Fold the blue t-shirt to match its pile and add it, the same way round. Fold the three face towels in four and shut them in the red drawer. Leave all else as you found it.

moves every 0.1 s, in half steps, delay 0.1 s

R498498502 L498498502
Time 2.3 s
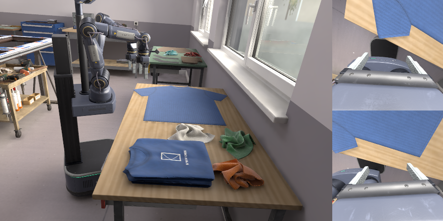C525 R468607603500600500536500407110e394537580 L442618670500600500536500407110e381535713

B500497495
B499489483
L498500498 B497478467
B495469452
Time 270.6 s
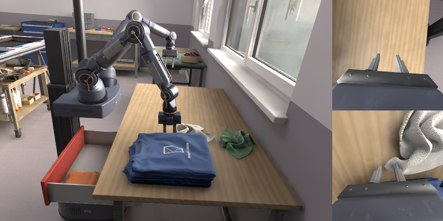C525 R513656501507600500600493498034e467533520 L511609677499591458400500502044e444525675

R498512500
R498506498
R498502498
hold
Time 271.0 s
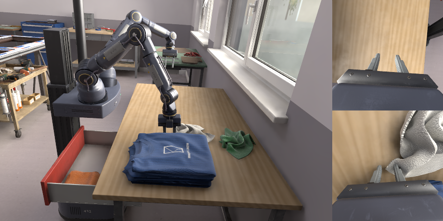C525 R513659501508600500600492498035e469535519 L511609677499591458400500502044e444525675

hold
R500500500500500498495
R502500500500500498489
R502500498
R504500499500500498487
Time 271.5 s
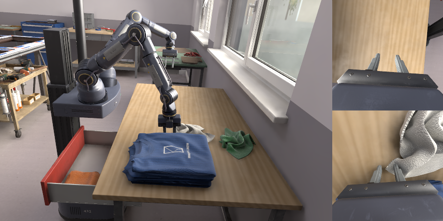C525 R513659501509600500600491498031e469535519 L511609677499591458400500502044e444526675

hold
R502500500500500498493
R504500501
R504502499500500498497
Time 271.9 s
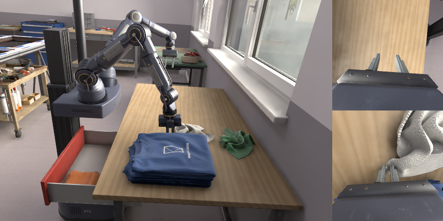C525 R514659501510600500599490498011e469535518 L511609677499591458400500502044e444526675

R504502499
R502500500498500498495
R504502501
R504502499500500498500
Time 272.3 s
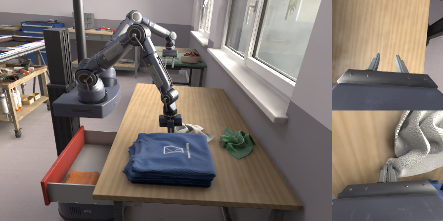C525 R515659501511599500599489498003e469535518 L511609677499591458400500502044e444526675

hold
hold
hold
R500492500
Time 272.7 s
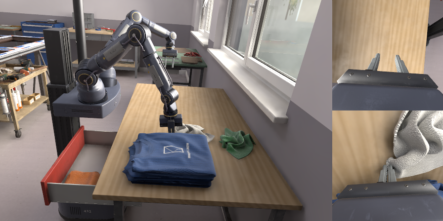C525 R516659501512599500599488499003e469535518 L511609677499591458400500502044e444526675

R500480500
R500466500
R500458502e483476515
R500454502500502500500e483476517
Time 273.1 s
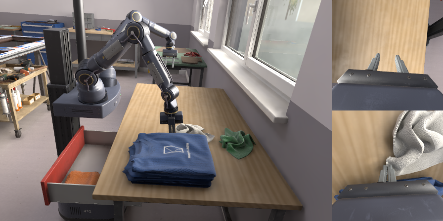C525 R516654501512599500599488498003e467533519 L511609677499591458400500502044e444526675

R501454504e481476515
R501452504500504500500e479478513
R501454506500506500500e479480513
R503454507502506500500e481480513
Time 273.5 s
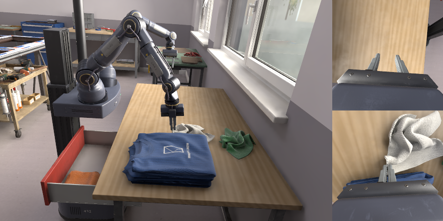C525 R517643502512599499599488495003e461526523 L511609677499591458400500502044e444526675

R503456509502506500500
R504456511500506498500
R504456513500504498500
R501464508500504500500
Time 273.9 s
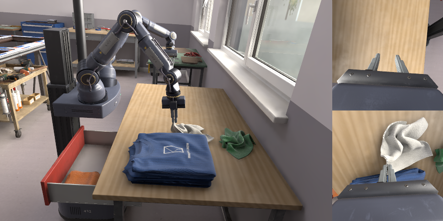C525 R518634505513599500599487492003e458523525 L511609677499591458400500502044e444526675

R501474504
R499486504500502500500
hold
hold
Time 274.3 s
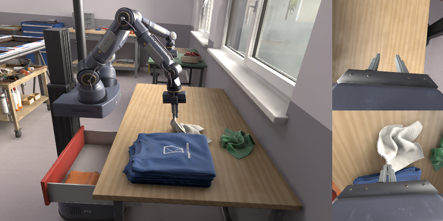C525 R518630506512599499599488490003e455520526 L511609677499591458400500502044e444526675

hold
hold
hold
R498500498
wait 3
R499484506 L497498495498500500500
R500470514 L497500493496500499500
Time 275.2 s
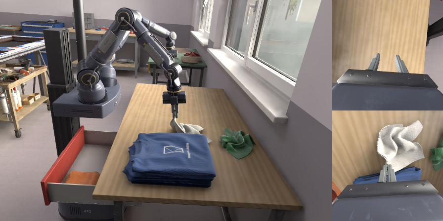C525 R518630506512599499599488490003e455520526 L511609677499590457400500502044e444526675

R500454524500498500500 L496500491494500501500
R500442533500498502500 L496500487492500501500
R502436537500498502500 L497500483492500501500
R500438535500498502500e474484520 L495502483492500501500
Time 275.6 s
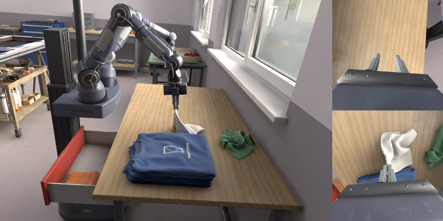C525 R519619512512599499599488491003e450516529 L511609675499588453400500502044e444526676

R500438535502498500500e474484518 L495500481492500499500
R498440536500496500500 L495500481492500499500
R496442534500496502500 L495500481492500501500
R496442536 L496502479490500500500
